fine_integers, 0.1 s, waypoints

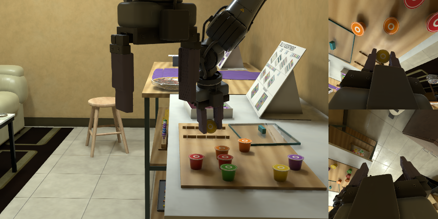R 578 -213 278, 0 0 -100, 0 -100 0, 94. L 235 216 83, -11 19 -97, -23 -96 -16, 39. Base. Camera 1000 -517 389, -78 58 -24, 60 80 1
57802,-21320,27847,-31406,3,15,9400,23493,21620,8336,-29354,3324,2033,3854,0,0,0

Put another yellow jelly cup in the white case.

57861,-21410,27875,-31413,3,14,9400,22941,22872,8266,-29197,-513,-1768,3471,-15,-7,3
